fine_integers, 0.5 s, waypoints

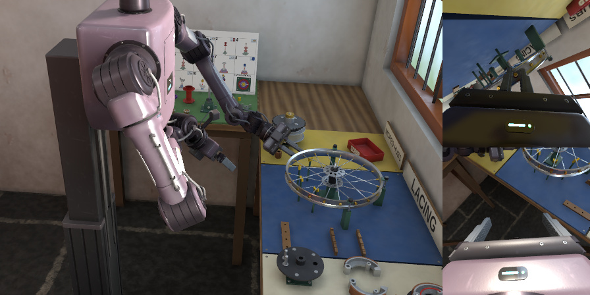R 259 158 171, 49 44 -75, 67 -74 0, 110. L 534 376 81, 82 -49 -30, 56 55 62, 15. Base. Camera 314 -1125 952, -3 87 -50, 100 6 4
25898,15837,17092,-25468,-9754,-9521,10970,53373,37560,8092,10989,15261,1186,1519,0,0,0

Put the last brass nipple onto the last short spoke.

25898,15820,17100,-25549,-9822,-9318,10970,53162,37638,11595,13144,17957,660,1519,-5,-2,-1
